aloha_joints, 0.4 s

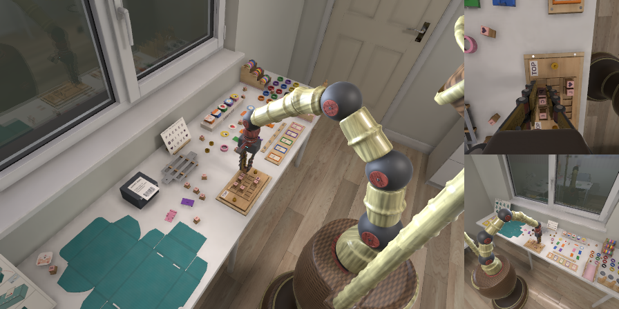R joints -1 20 30 87 0 43 73, 621 13 85, -1 0 -100, -95 -32 1, 17. Torso joints 123. Base. Camera 21 688 1085, 50 -48 -72, -64 -77 7
[-0.021, 0.350, 0.527, 1.515, 0.000, 0.752, 1.269, 0.13, 0.123, 0.000, 0.000, 0.000]

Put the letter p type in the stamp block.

[-0.021, 0.363, 0.535, 1.511, -0.001, 0.734, 1.267, 0.09, 0.123, 0.000, 0.000, 0.000]
